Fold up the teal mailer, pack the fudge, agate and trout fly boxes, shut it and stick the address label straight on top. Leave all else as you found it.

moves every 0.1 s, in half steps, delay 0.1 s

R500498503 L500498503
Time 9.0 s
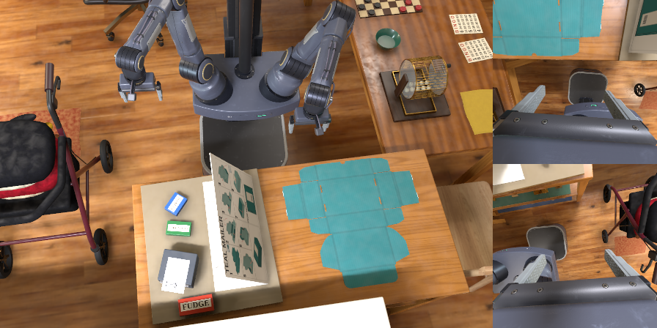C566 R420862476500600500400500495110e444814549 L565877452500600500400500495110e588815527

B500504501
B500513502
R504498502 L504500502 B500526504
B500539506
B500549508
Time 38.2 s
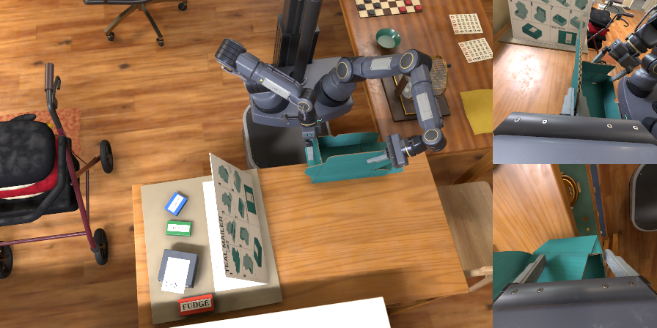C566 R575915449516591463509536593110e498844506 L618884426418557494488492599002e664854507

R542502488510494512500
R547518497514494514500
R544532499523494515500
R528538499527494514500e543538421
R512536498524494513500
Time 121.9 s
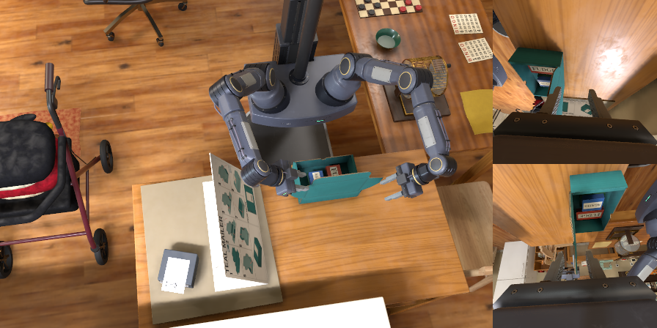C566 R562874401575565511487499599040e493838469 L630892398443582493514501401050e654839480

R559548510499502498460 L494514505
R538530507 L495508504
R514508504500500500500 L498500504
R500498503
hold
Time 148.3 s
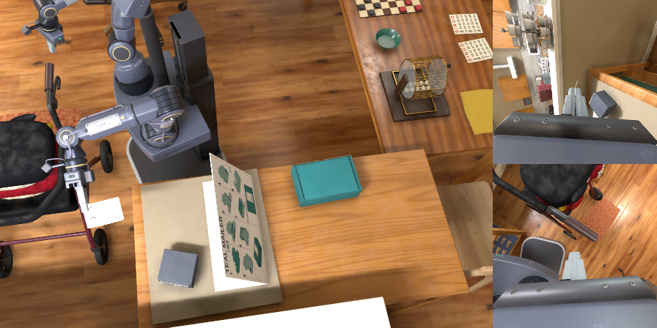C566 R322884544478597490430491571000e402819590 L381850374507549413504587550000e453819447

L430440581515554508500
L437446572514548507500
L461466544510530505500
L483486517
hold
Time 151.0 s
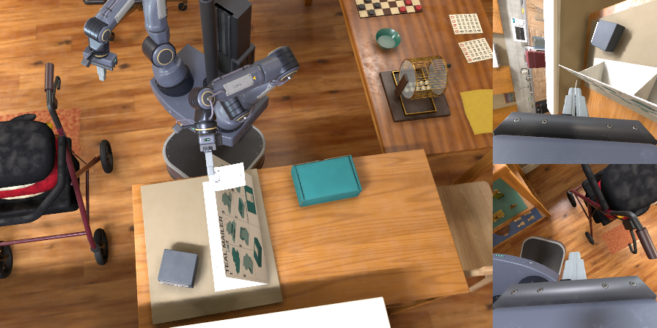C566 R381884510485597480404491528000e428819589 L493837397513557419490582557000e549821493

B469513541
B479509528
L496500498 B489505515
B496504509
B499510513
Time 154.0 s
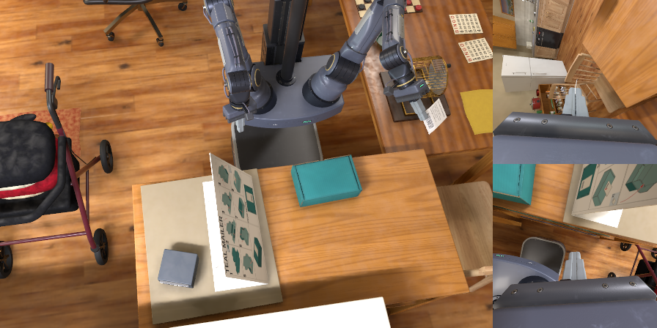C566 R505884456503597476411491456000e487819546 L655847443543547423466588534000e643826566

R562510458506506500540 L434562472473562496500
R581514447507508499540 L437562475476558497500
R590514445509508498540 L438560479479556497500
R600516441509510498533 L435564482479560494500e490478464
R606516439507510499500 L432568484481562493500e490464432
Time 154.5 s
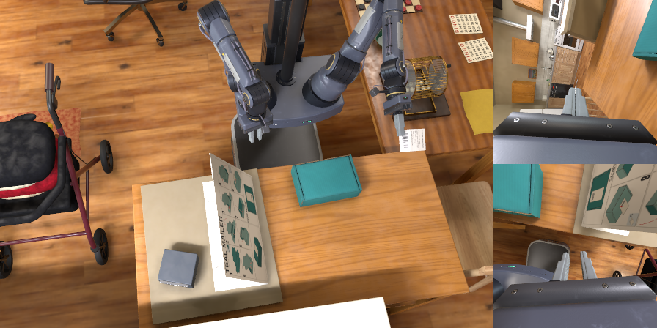C566 R524887444502598482408494461035e480817515 L639863436497526404486596526000e643827567

R609516439507510499500 L430568491484562493500e489458404
R608518442509510498500 L428566501488564492500
R611518445509510498500 L425564511491566492500
R612516450507510499500 L422560519492564494500
R615516450507510499500 L414552523493566495500
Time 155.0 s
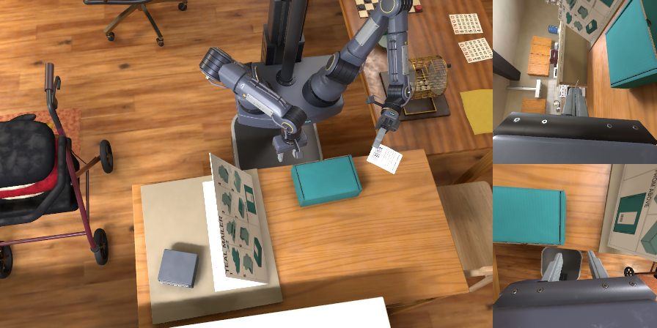C566 R553891429501599490405498470046e492827477 L621881436446517418506598516000e638817535

R616516451507510499500 L409540520495568497500
R615516453507510499500 L407538505496568498500
R611514458507508499500 L411544491499564498500
R604512462507508499500 L429560487499560498500
R585508467504506499500 L458570491498550501500
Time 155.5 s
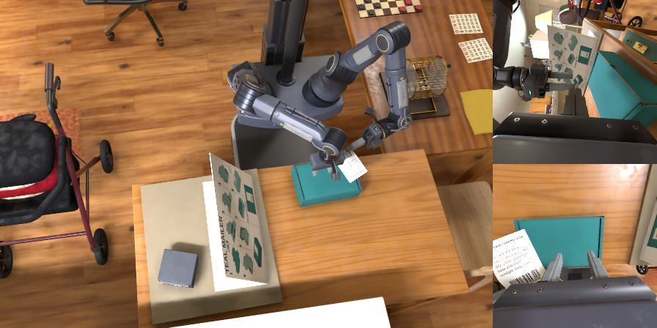C566 R585896416499600498402499478046e522841459 L597894437409517463515599506000e630823497

R554504480502504499500 L482554497500532503500
L490524501
R500496500
L497496503
hold
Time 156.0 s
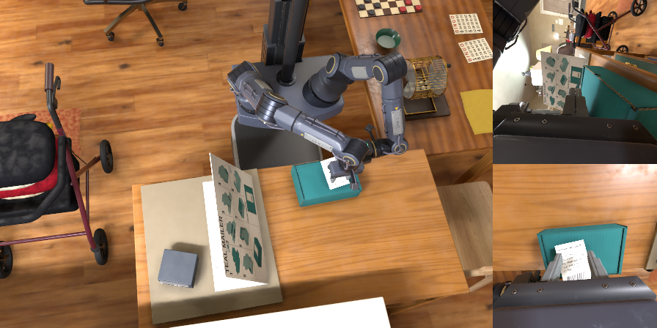C566 R594897412500600500402500481046e530845457 L594903436403515481515599503000e629829486

R498500501
hold
hold
L497498503
hold
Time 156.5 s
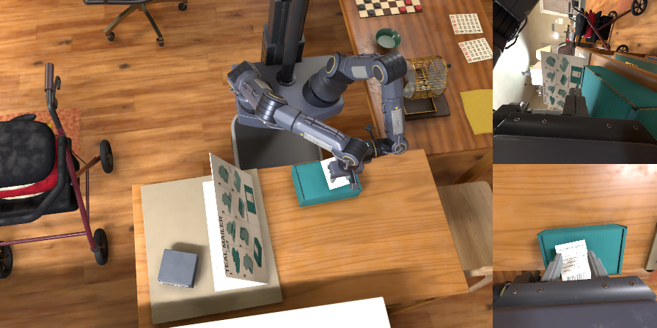C566 R594897412500600500402500481046e530845457 L594903435403515481515599503000e629829486

hold
R497510503500502500500 L498508501498504513500
R497520503 L501518502495508522500
R498526501500502500500 L503526500496506520500
R498526501 L501524502e501532465
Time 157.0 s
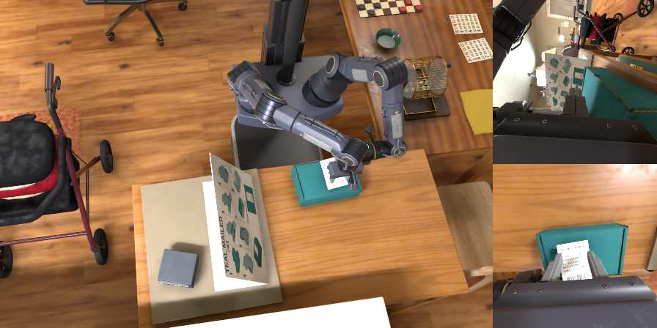C566 R594900412500600500402500482046e530845457 L594905435401505484505600501000e632836479

R497528503 L498522504500500497500
R498530501 L497522503502500487500
R498528501e495514488 L498520501503500482500
R498524501 L501514502503500482500
R497516503 L500508503
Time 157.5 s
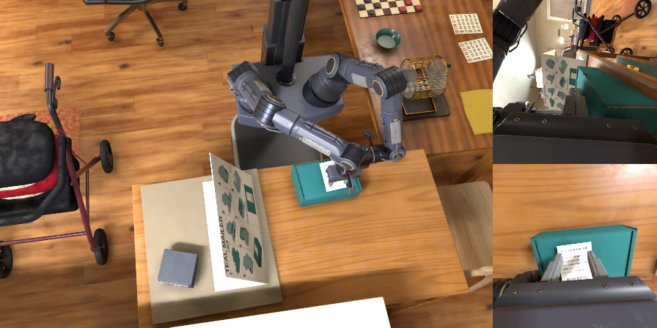C566 R594908412500600500402500482046e528848455 L594911435402512484512599502000e630836478

hold
hold
hold
R498514501500498500500
R498530501
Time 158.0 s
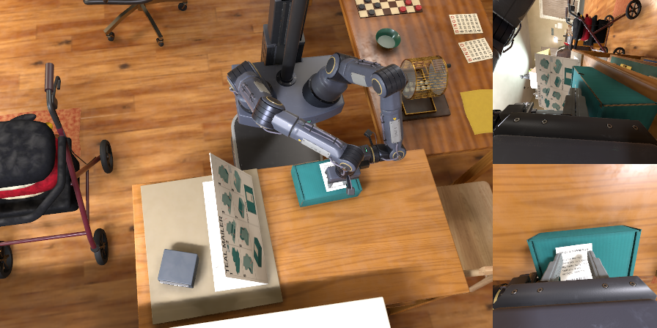C566 R594909412500600500402500482046e528848454 L595912436402515484515599502000e629835478

R497534503500498500500
R498526501 L498498501500500500510
R497514503 L498494501
R498504501 L497492503
L498492501
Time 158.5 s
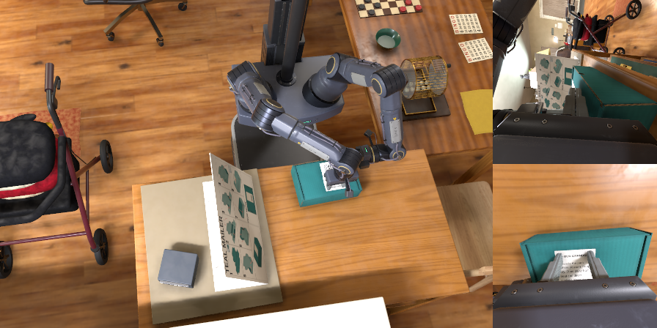C566 R594916412500600500402500481046e527849453 L594912435402515484515599503010e629835478

L498496504
L493498522500496500500
L488500542500494500500
L489498552
L489502549
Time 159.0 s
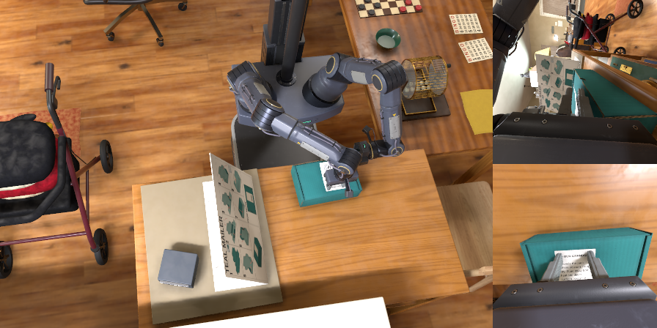C566 R594916412500600500402500481046e527849453 L593911441403515481515599503010e630832482

L495518531
R497504505 L498532510
R494504524 L500524500
R488504544
R487506559
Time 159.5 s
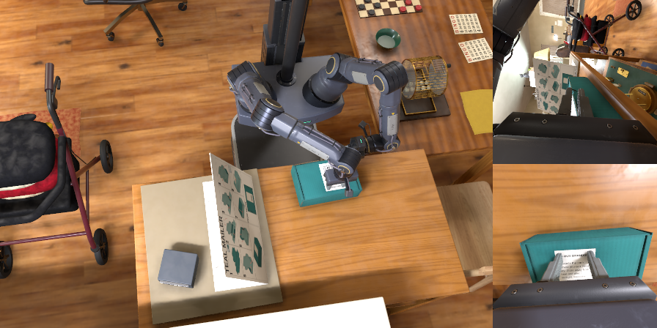C566 R594916415500600499402500481046e525847454 L592916446403515482515599503010e631834480

R488506560
R488506560 L497500500
R488506560e479484510 L499500498499498498500
R486506561
R490504556
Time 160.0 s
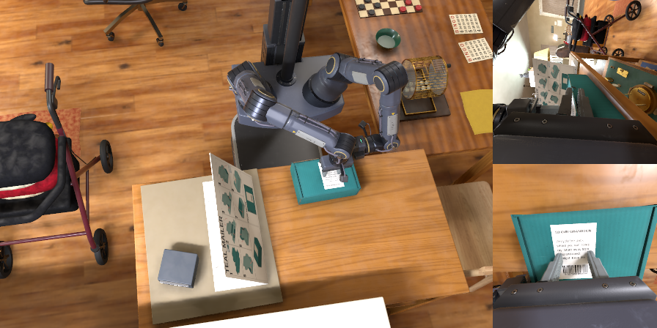C566 R591916429500600499402500481046e519840459 L592916446403516481515599503010e631834480

R493504538
L499498498500500500500
hold
hold
R482468500 L512468514500500500540
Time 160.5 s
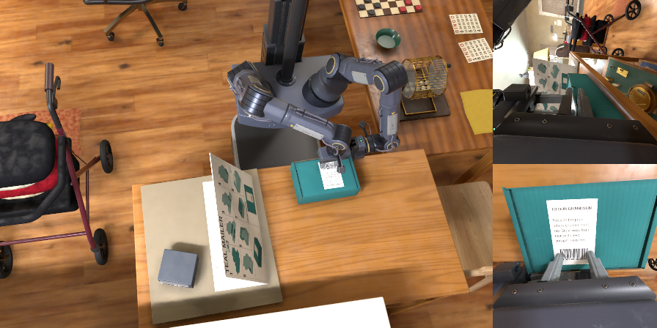C566 R590916435500600499402500481046e518838460 L592916446403516481515599503010e631834480

R461434497 L530436527e505456559
R433418492 L561422532e514456569
R407426487 L589426527e523470562
R389438481 L596436521
R387448481 L582448517
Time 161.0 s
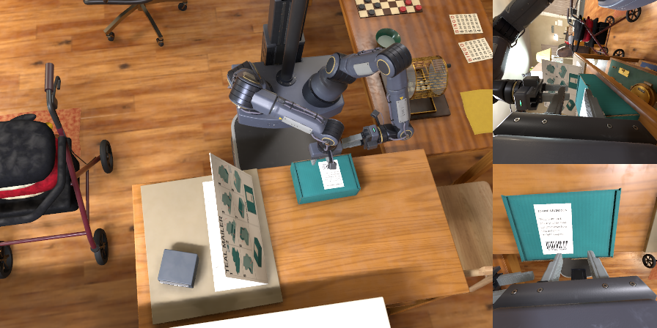C566 R574900432500600500402500481046e502831468 L607900452403516481516599503049e635825496

R394456483 L549468511
R414466489e448488531
R448480494 L500498500
R480492498
hold
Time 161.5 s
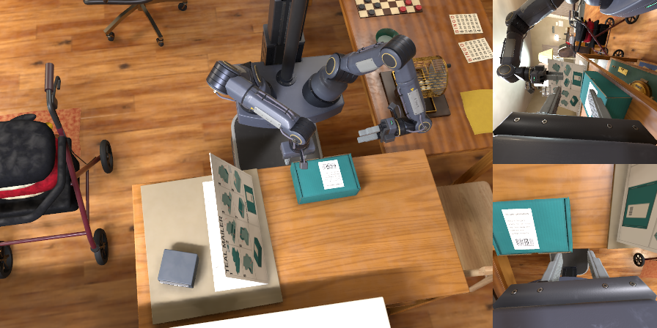C566 R553892428500600500402500481046e490827476 L616895454403516481515599503050e637824498

hold
hold
hold
hold
hold
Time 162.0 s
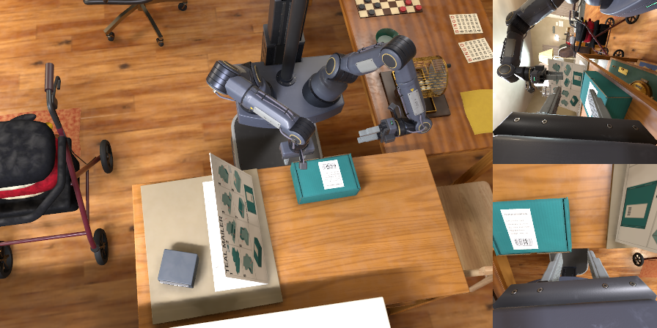C566 R553892428500600500402500481046e491827476 L616895454403516481515599503050e637824498

hold
hold
hold
hold
hold
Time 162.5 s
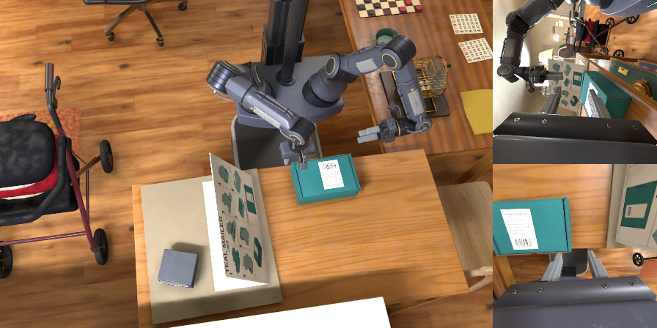C566 R553892428500600500402500481046e491827476 L616895454403516481515599503050e637824498

done
